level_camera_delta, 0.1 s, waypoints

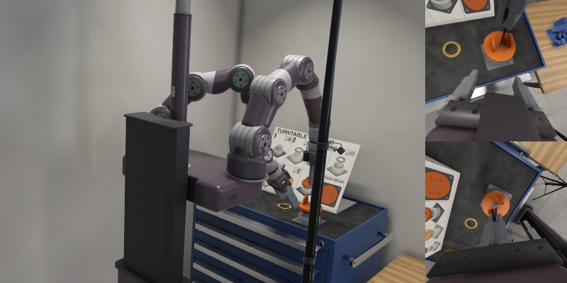R 405 539 1671, -1 100 0, -9 -1 -100, 4. L 316 602 1632, 54 81 22, 38 0 -92, 80. Base. Camera 701, 1 24 97, 100 -6 0

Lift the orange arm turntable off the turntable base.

R500486500500500500496 L500500500501501499500 B501500500
